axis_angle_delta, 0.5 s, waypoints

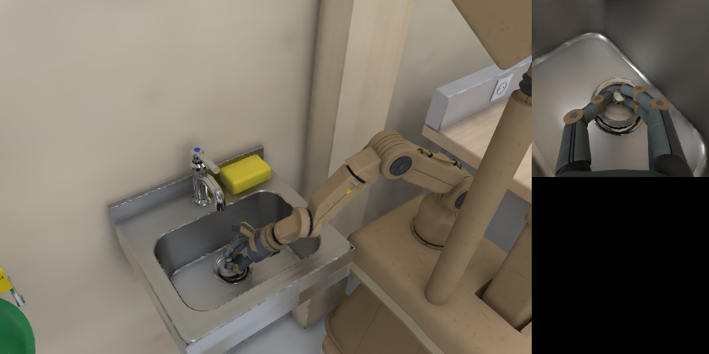R 273 454 35, 51 51 -70, 77 -63 10, 11, tips 0 -17 123, 10 7 122, -10 10 124. Camera -290 757 852, 61 -43 -66, -57 -82 2

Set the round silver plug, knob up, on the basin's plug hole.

position: -0.4 -0.4 -0.8; rotation: -0.70 0.66 0.26 0.2; gripper: 0.9; thumb: 0.0 0.2 -0.1; index: 0.0 0.0 0.0; middle: 0.0 -0.2 -0.1
